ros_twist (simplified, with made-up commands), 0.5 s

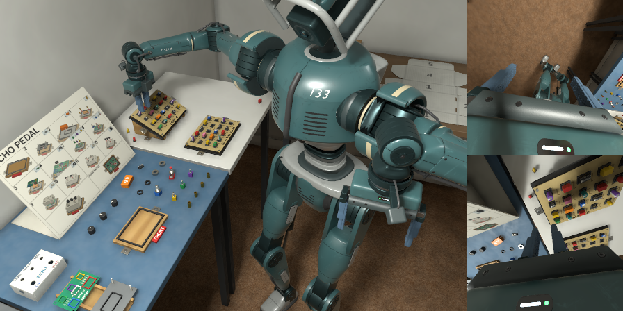R 222 -622 1008, 0 0 -100, -95 -30 0, 24. L 292 337 1206, 0 0 -100, 43 -90 0, 110. Base. Camera 799 542 1817, -49 -58 -65, -74 67 -4

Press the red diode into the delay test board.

right_twist: {linear: {x: 0.070, y: -0.061, z: -0.030}, angular: {x: 0.00, y: -0.02, z: -1.35}}
right_gripper: {position: 0.024}
left_twist: {linear: {x: 0.000, y: 0.000, z: 0.000}, angular: {x: 0.00, y: 0.00, z: 0.00}}
left_gripper: {position: 0.110}
cmd_vel: {linear: {x: 0.000, y: 0.000}, angular: {z: 0.000}}
